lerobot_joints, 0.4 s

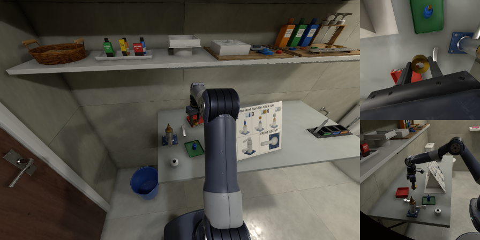R joints 9 47 57 0 77 -22, 615 -86 123, -2 0 -100, -23 97 1, 41. Torso joints 492. Base. Head -12 40. Camera 24 135 667, 74 -16 -65, -21 -98 0
{"j1.pos": 8.8, "j2.pos": 46.9, "j3.pos": 57.2, "j4.pos": 0.0, "j5.pos": 76.7, "j6.pos": -22.4, "grip.pos": 37, "t1.pos": 492.0, "forward.pos": 0.0, "left.pos": 0.0, "turn_left.pos": 0.0, "pan.pos": -12.0, "tilt.pos": 40.4}

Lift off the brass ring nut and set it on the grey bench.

{"j1.pos": 10.0, "j2.pos": 52.9, "j3.pos": 61.8, "j4.pos": 0.0, "j5.pos": 65.9, "j6.pos": -6.0, "grip.pos": 29, "t1.pos": 492.1, "forward.pos": 0.0, "left.pos": 0.0, "turn_left.pos": 0.0, "pan.pos": -12.1, "tilt.pos": 40.4}
